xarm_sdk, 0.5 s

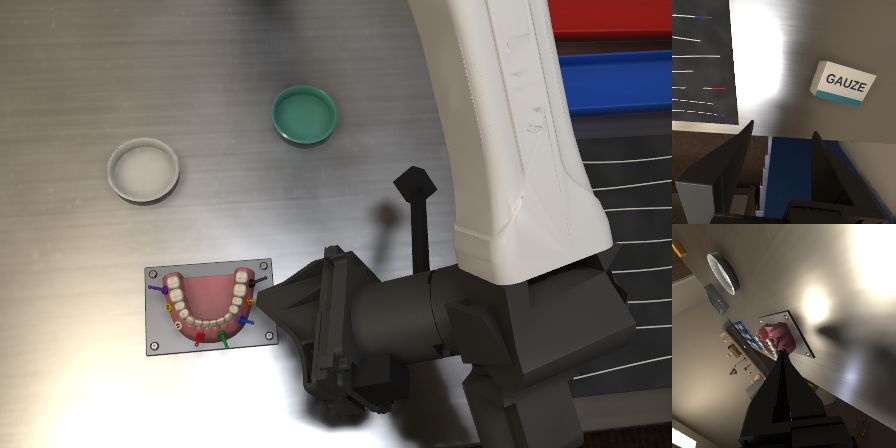R 424 -279 36, 6 -80 -59, 26 59 -77, 2. L 399 297 114, -2 2 -100, 1 100 2, 75. Camera 566 -287 564, -36 10 -93, 1 99 11
right.set_servo_cartesian([423.9, -279.4, 36.0, -127.6, 14.3, 173.6])
right.set_gripper_position(17)
left.set_servo_cartesian([399.3, 296.5, 114.5, 178.8, -1.4, 179.5])
left.set_gripper_position(850)

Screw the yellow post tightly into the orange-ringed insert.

right.set_servo_cartesian([423.8, -279.2, 35.7, -128.6, 25.9, 165.9])
right.set_gripper_position(0)
left.set_servo_cartesian([399.3, 296.4, 114.5, 178.8, -1.4, 179.5])
